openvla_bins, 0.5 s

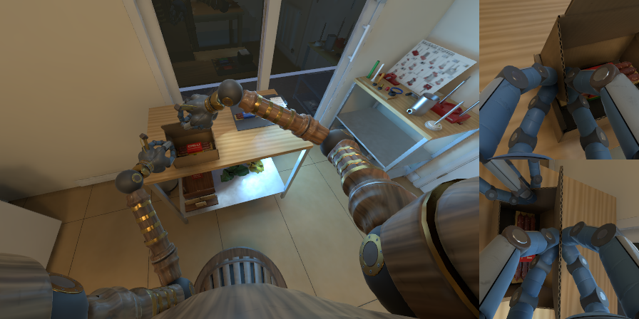R -233 -160 717, -72 18 67, 29 -80 52, 2, tips 0 -10 179, 13 1 177, 1 11 179, -11 0 179. L -346 -65 812, 11 -50 86, 68 -60 -43, 5, tips 0 12 179, 13 -2 179, 2 -12 179, -11 2 179. Base. Camera 756, 0 -59 -81

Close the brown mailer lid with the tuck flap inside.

128 128 128 128 130 130 0 128 128 128 128 127 128 127 129 128 128 129 128 128 128 128 128 128 128 0 128 134 131 138 127 133 129 119 133 120 128 133 128 128 128
